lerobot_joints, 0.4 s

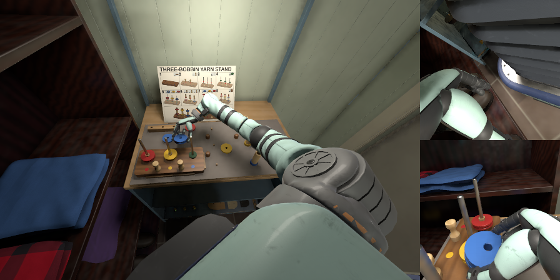R joints 39 38 -22 63 137 -99 9, 483 -195 935, -56 56 -61, 71 71 0, 34, tips 12 10 105, 13 78 107, 6 37 56. L joints -16 15 -32 43 -37 3 39, 39 246 467, -25 13 -96, -85 44 28, 81, tips 13 10 103, 18 -89 104, 3 -90 105. Torso joints 310. Base. Head -36 48. Camera 87 -47 1434, 50 -39 -77, -58 -81 4
{"right_j1.pos": 39.2, "right_j2.pos": 38.5, "right_j3.pos": -21.8, "right_j4.pos": 63.1, "right_j5.pos": 137.2, "right_j6.pos": -99.2, "right_j7.pos": 9.1, "right_grip.pos": 42, "right_thumb_x.pos": 12.2, "right_thumb_y.pos": 10.5, "right_thumb_z.pos": 104.8, "right_index_x.pos": 12.5, "right_index_y.pos": 77.6, "right_index_z.pos": 106.8, "right_middle_x.pos": 5.5, "right_middle_y.pos": 36.6, "right_middle_z.pos": 56.0, "left_j1.pos": -16.2, "left_j2.pos": 14.6, "left_j3.pos": -32.0, "left_j4.pos": 42.7, "left_j5.pos": -36.6, "left_j6.pos": 2.8, "left_j7.pos": 38.6, "left_grip.pos": 100, "left_thumb_x.pos": 12.7, "left_thumb_y.pos": 10.4, "left_thumb_z.pos": 103.3, "left_index_x.pos": 17.8, "left_index_y.pos": -89.0, "left_index_z.pos": 104.3, "left_middle_x.pos": 3.4, "left_middle_y.pos": -89.5, "left_middle_z.pos": 105.2, "t1.pos": 310.3, "forward.pos": 0.0, "left.pos": 0.0, "turn_left.pos": 0.0, "pan.pos": -35.6, "tilt.pos": 47.9}

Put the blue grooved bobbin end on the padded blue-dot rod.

{"right_j1.pos": 38.4, "right_j2.pos": 46.9, "right_j3.pos": -19.9, "right_j4.pos": 77.8, "right_j5.pos": 135.1, "right_j6.pos": -95.5, "right_j7.pos": 17.8, "right_grip.pos": 24, "right_thumb_x.pos": 14.2, "right_thumb_y.pos": 22.5, "right_thumb_z.pos": 103.8, "right_index_x.pos": 12.8, "right_index_y.pos": 68.9, "right_index_z.pos": 107.7, "right_middle_x.pos": 5.5, "right_middle_y.pos": 36.6, "right_middle_z.pos": 54.0, "left_j1.pos": -16.2, "left_j2.pos": 14.6, "left_j3.pos": -32.0, "left_j4.pos": 42.8, "left_j5.pos": -36.6, "left_j6.pos": 2.8, "left_j7.pos": 38.6, "left_grip.pos": 100, "left_thumb_x.pos": 12.7, "left_thumb_y.pos": 10.3, "left_thumb_z.pos": 103.3, "left_index_x.pos": 17.8, "left_index_y.pos": -89.0, "left_index_z.pos": 104.3, "left_middle_x.pos": 3.4, "left_middle_y.pos": -89.5, "left_middle_z.pos": 105.2, "t1.pos": 310.3, "forward.pos": -0.2, "left.pos": -0.1, "turn_left.pos": 0.0, "pan.pos": -35.5, "tilt.pos": 47.9}
